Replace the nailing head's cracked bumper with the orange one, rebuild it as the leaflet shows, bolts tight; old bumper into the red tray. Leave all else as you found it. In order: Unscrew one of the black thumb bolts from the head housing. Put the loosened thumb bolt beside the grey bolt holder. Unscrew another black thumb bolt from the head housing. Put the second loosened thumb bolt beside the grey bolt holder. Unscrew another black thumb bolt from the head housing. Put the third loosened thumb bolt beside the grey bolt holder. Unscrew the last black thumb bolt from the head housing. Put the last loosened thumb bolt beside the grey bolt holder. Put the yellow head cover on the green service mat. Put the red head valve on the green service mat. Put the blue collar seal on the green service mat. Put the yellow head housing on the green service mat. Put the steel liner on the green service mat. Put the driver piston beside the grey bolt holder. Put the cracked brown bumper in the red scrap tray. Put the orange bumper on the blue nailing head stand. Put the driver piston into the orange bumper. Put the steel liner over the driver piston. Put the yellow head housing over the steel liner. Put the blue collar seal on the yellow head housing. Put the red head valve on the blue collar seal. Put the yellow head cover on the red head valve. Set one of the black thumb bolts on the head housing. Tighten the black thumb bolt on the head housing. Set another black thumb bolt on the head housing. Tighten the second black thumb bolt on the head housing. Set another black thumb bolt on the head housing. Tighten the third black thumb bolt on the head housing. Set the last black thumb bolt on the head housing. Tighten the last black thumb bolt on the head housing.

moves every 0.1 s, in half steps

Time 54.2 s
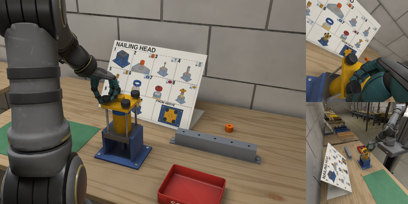C528 R470600437500600500583500556019t508524604i521554605m507557605e464520350

Rt504532486m498482492
R508498497500496500500t506529488i497488496m498484493
R508498497500474500500t506525490i498490496m499486494
R508500497498446501500t506523492i498492497m499487495
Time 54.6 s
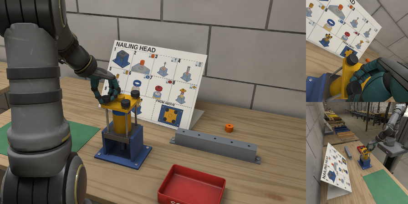C528 R469600437500600500581499559019t507524604i521554605m505556605e464520349

R508500497498420501500t506521493
R505500497498404501500t505520494i498493498m500489496
R503500498500404500500t503519494i498493498m499490496
R504500500501412502500t502518494
